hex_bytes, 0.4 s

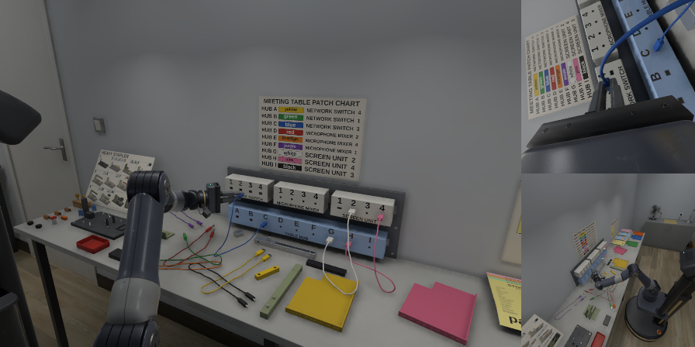R -94 441 1133, 94 4 33, -5 100 2, 11. Base. Camera 640, 0 29 96, 100 1 0

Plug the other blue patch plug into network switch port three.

7628E49348678A77A8FFF800800800
